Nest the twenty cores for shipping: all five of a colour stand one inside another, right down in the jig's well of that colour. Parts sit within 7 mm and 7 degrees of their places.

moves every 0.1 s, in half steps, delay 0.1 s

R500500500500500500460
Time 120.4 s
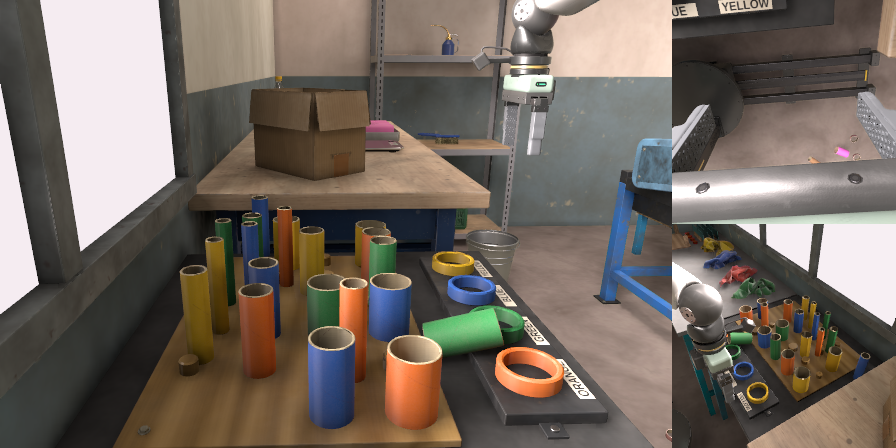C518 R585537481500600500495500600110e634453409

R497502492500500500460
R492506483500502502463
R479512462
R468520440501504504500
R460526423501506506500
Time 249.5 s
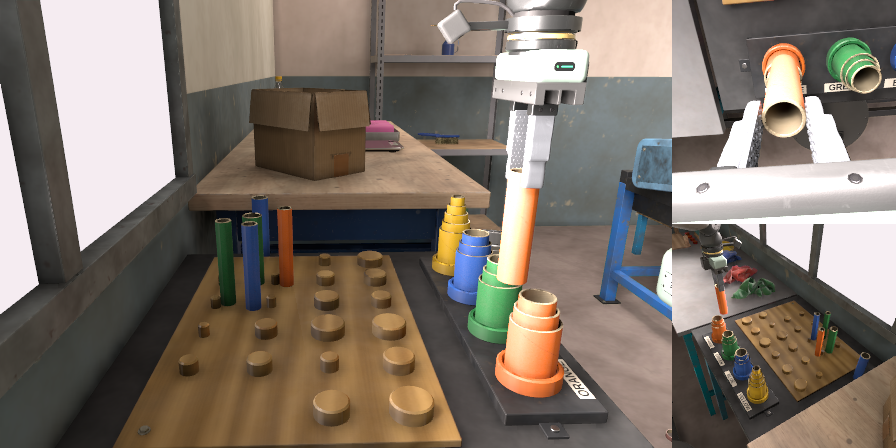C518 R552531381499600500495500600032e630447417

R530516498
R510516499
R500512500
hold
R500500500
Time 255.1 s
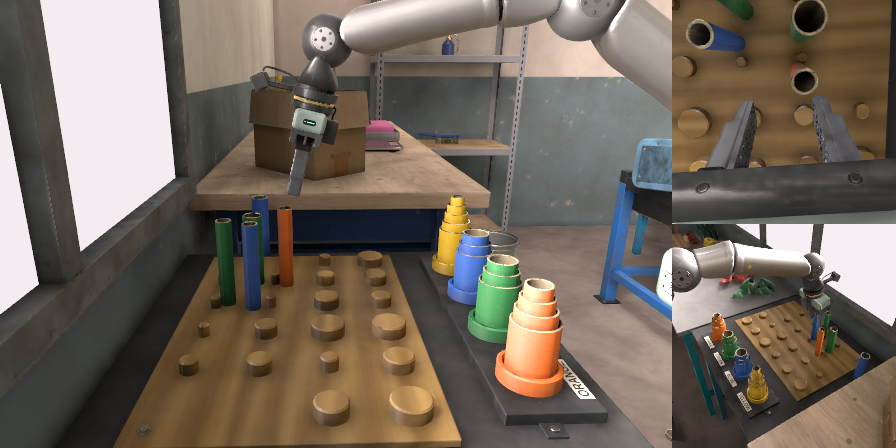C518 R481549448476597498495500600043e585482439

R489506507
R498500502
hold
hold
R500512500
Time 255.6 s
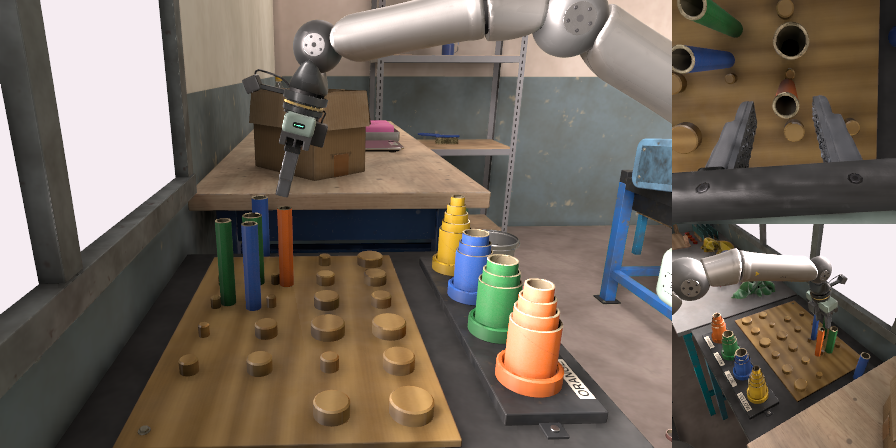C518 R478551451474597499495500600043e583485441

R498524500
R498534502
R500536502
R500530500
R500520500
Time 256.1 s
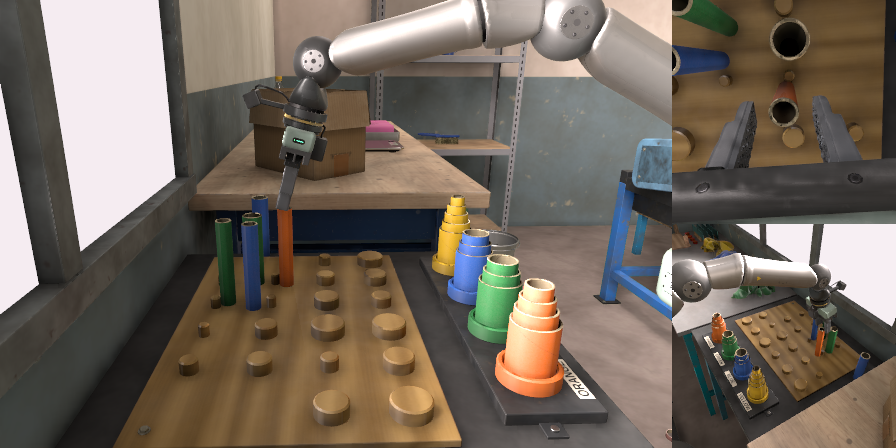C518 R478557452474597499495500600043e582487441

R500510500
hold
hold
R500498500500500500479
hold
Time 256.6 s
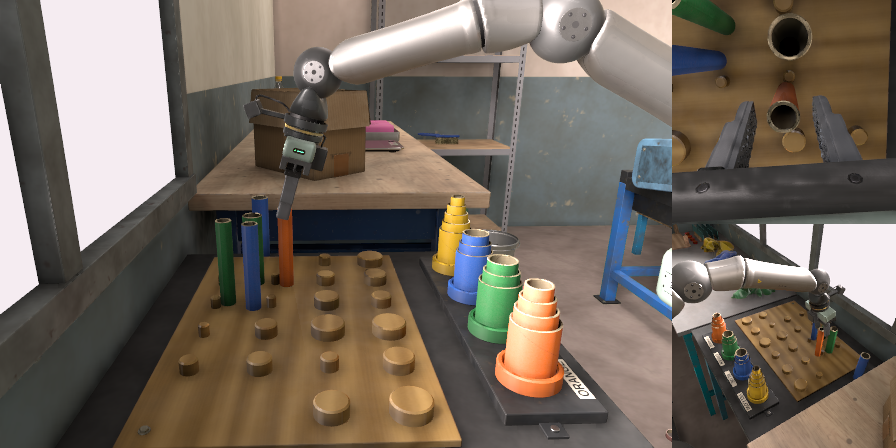C518 R478560452474597499495500600043e581487441

hold
R500500500500500500497
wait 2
R500486500
R500470500
R500454500
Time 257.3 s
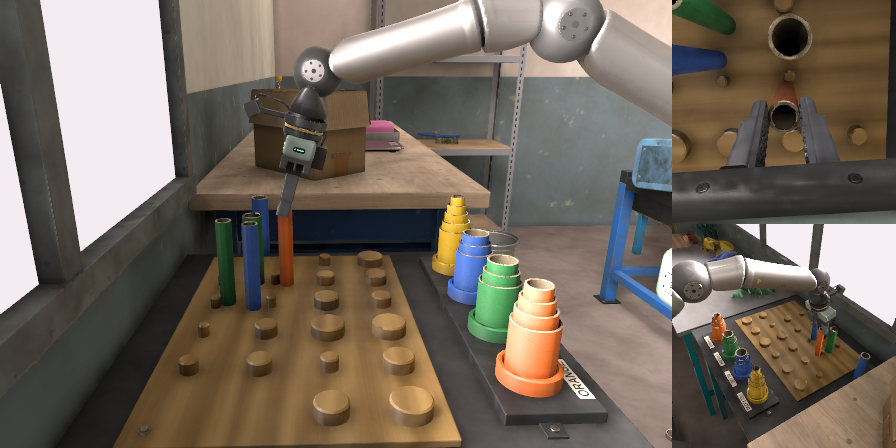C518 R478559452474597499495500600023e582487441

R503448496
R525452477
R549460457
R565464443
R570468436e563426460
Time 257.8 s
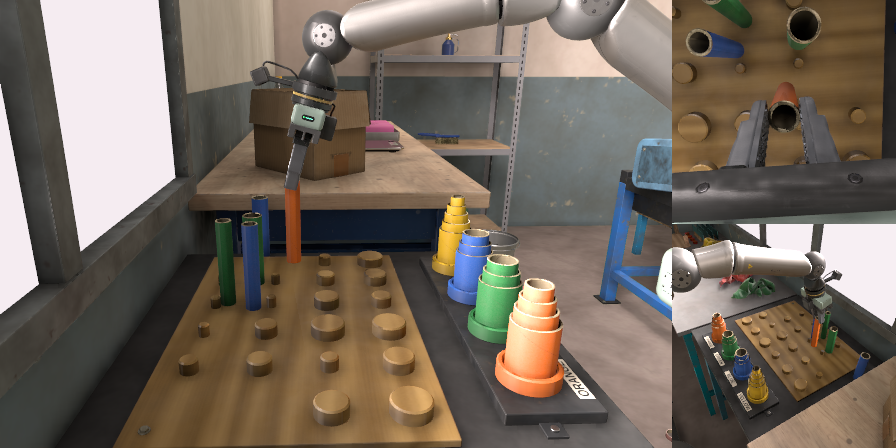C518 R483546447474596499495500600023e588477438

R574470434
R574470432
R574472434
R574472434
R574472434
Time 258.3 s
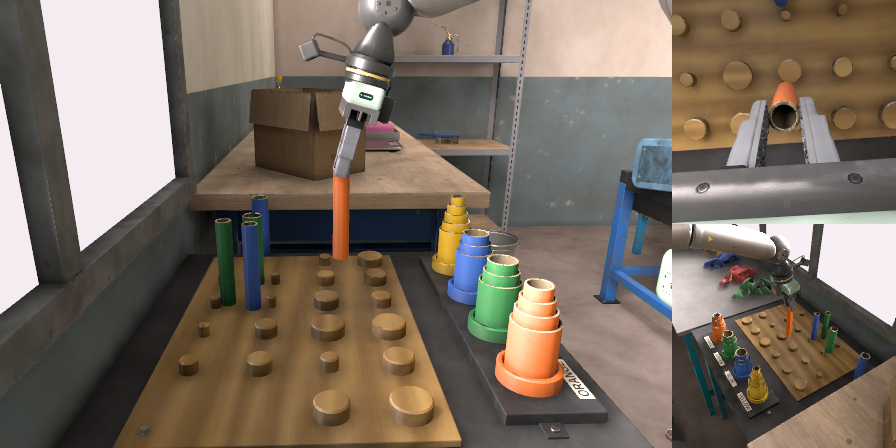C518 R504538428473596499495500600023e607459429

R574474434
R574474432
R574474432
R574474434
R574476434
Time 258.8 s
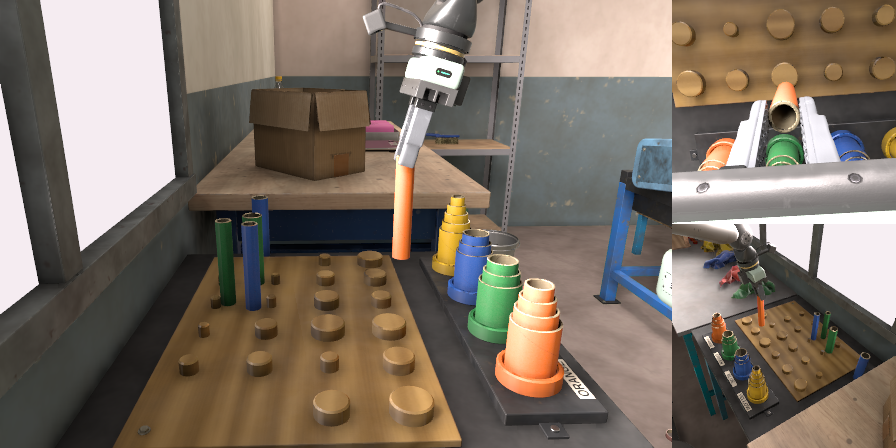C518 R524531410473596499495500600023e625448424

R574478434
R574478432
R574480432
R574484434
R567492443
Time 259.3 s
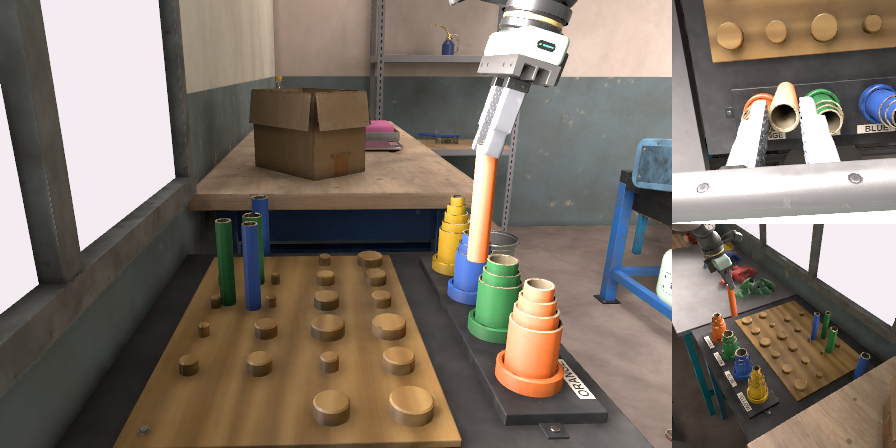C518 R545524391473596499495500600023e642443423

R554500453
R532508470
R513514488
R502510498
hold
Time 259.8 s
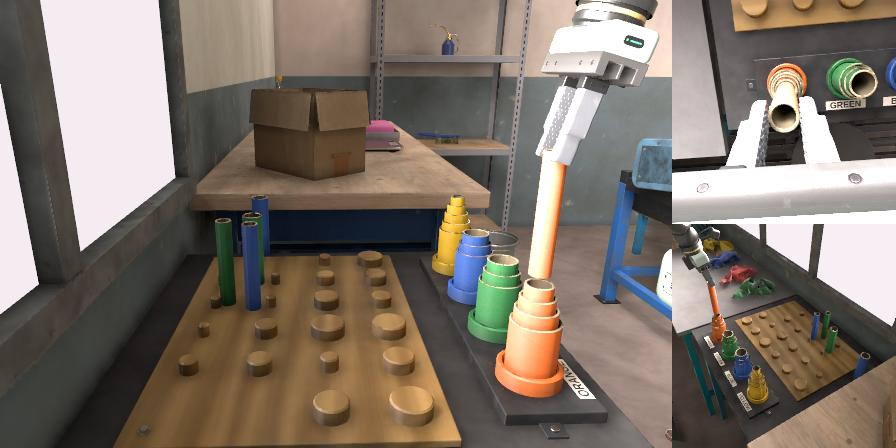C518 R557525380474596499495500600023e648442424

hold
R500500500
hold
R502504500502500500500
R502508500
R502510500
R500514500
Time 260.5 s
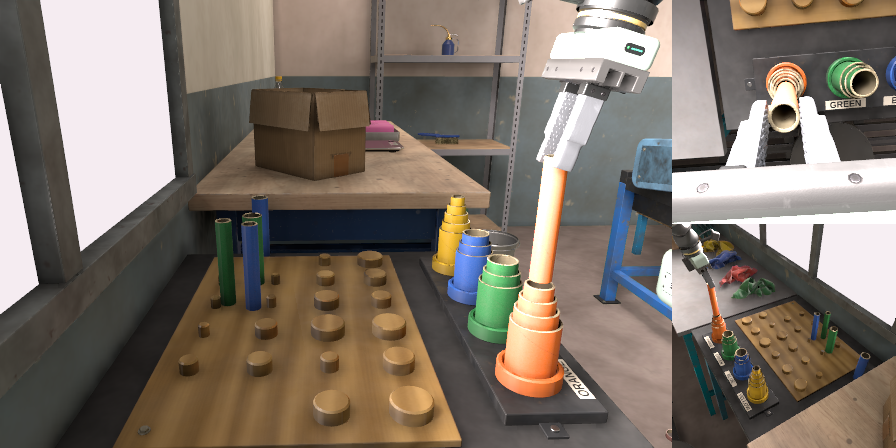C518 R557526380474597499495499600023e647442423

R500522500
R500534500
R500552500
R500570500
R500576500
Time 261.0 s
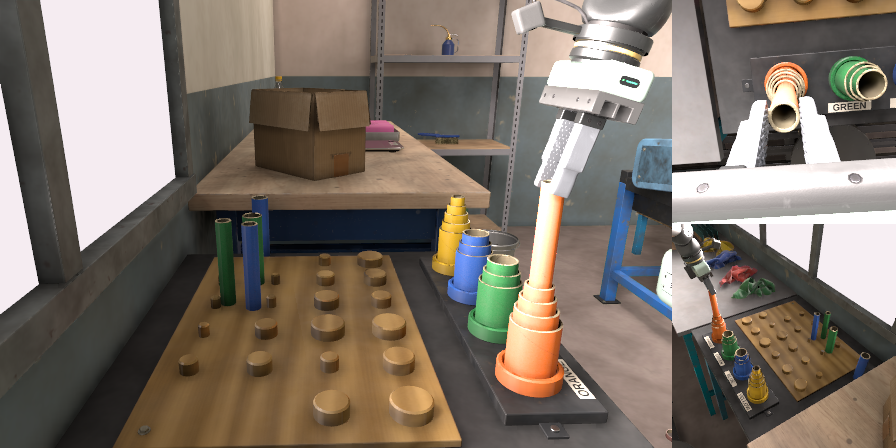C518 R558535380474597499495499600023e645443422

R500574500
R500574500
R500572500
R500548500
R502520500
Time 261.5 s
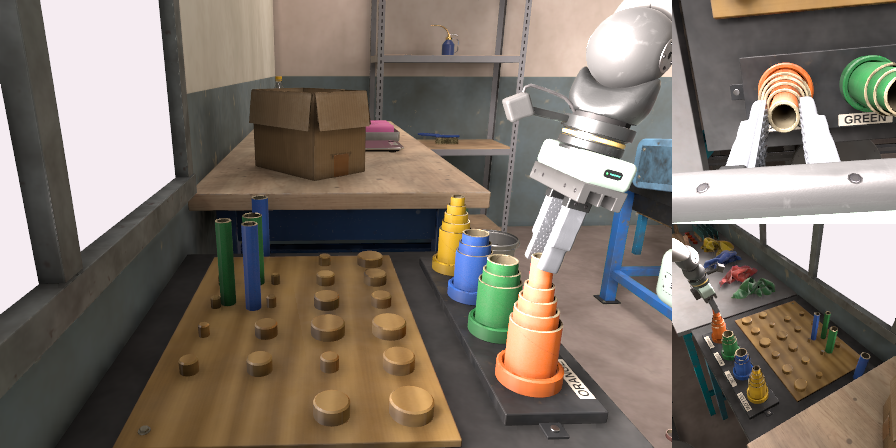C518 R557554380474597500495499600023e636446417

hold
R500502500
hold
hold
R500500500500500500515
hold
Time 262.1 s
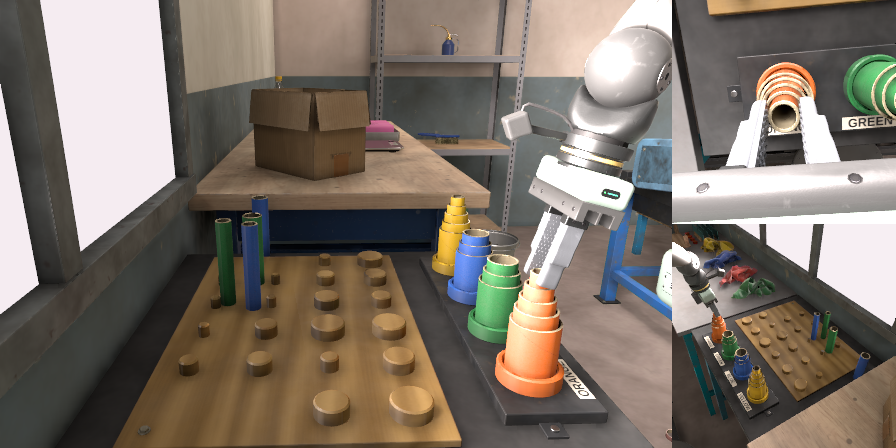C518 R558559380474597499495499600023e634446416

hold
hold
R500498500
R500486500
R496474502
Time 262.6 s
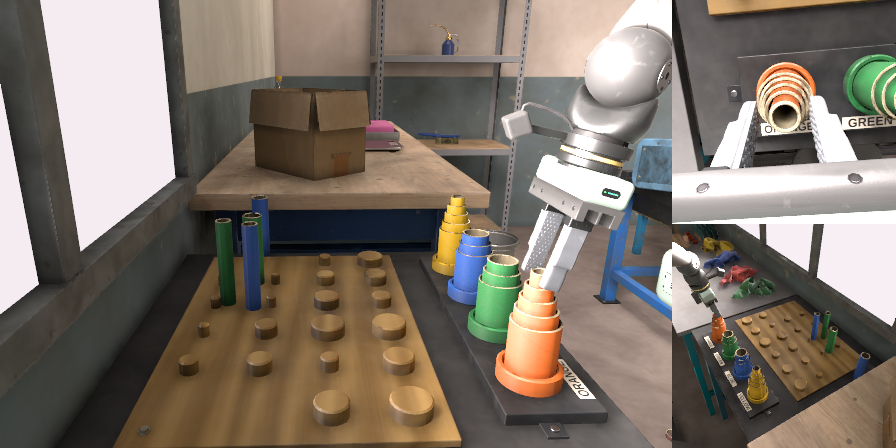C518 R558558380474597499495499600038e635446416

R482468514
R461468529500502502513
R438476548501504504500
R421484561499504506500
R412492568499504506500
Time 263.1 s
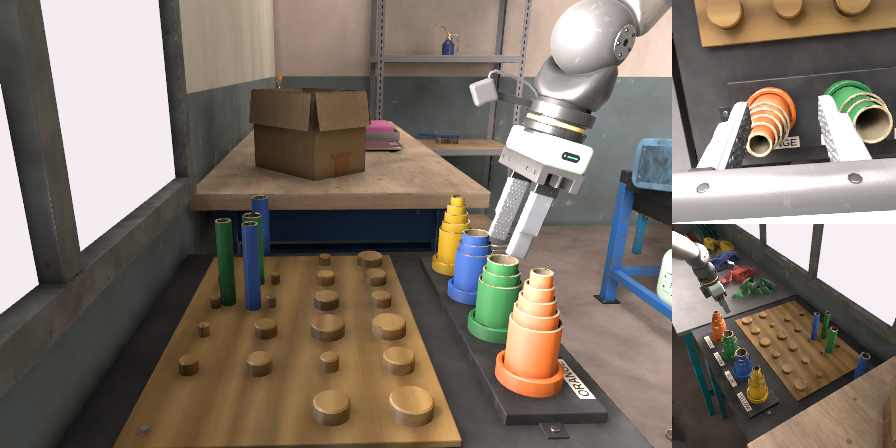C518 R549551386472596500497499600051e634446419

R412494568501504506500
R412498568501506506500
R412498568501506506500
R412500570501504506500
R412502568501504506500
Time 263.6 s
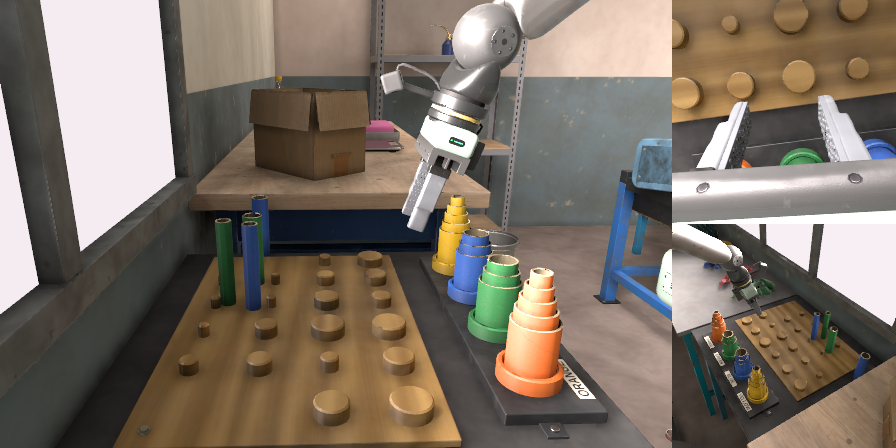C518 R522549407467594501502499600051e621451422

R412502568499506506500
R412502568499506508500
R410502570501504508500
R412502568501504506500
R412504568501504506500
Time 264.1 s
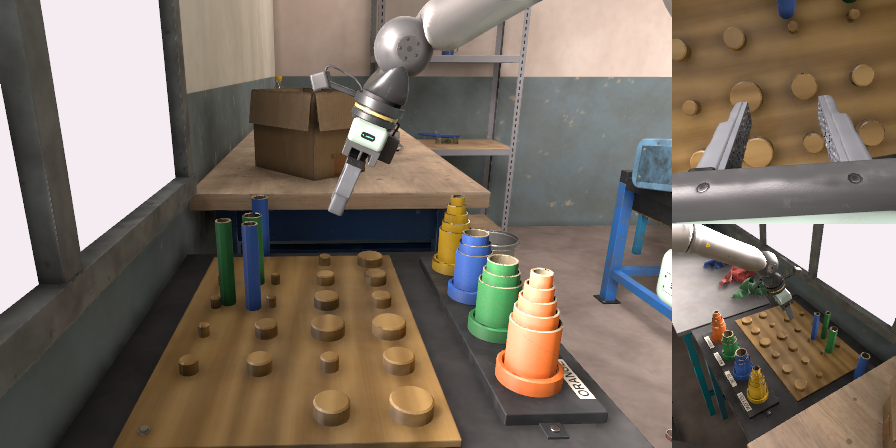C518 R498550427462592503506499600051e605460428

R412504568501504508500
R412506566499506508500
R412508566499506506500
R417510563501504506500
R429510556501502506500
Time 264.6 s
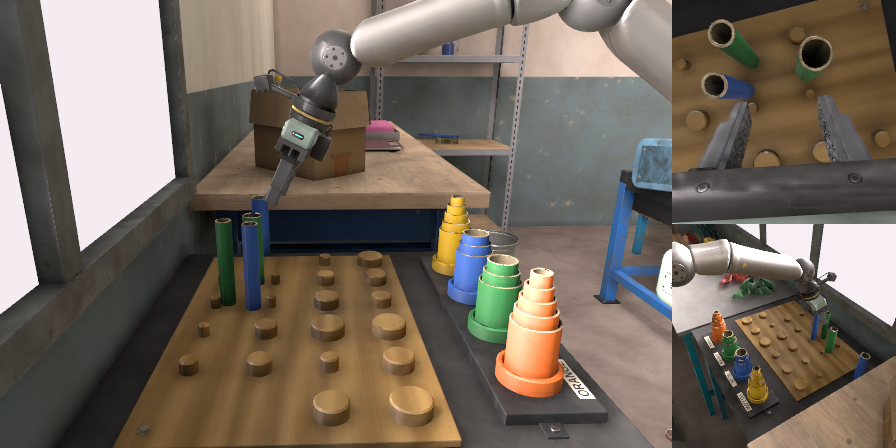C518 R473552446458590505511500599051e588477436

R449508539501502506500
R469510522501502504500
R487504508
hold
R500500500
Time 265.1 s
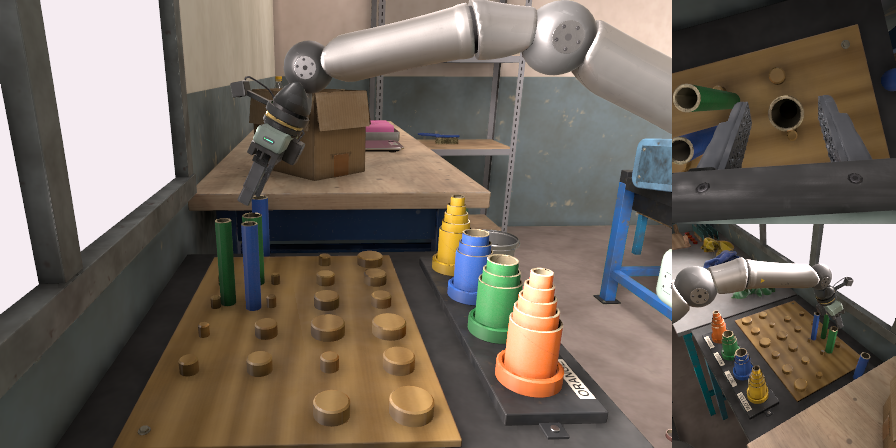C518 R463554453455589506512500599051e579492441

hold
R500502500
R500510500
R498522500
R498534500
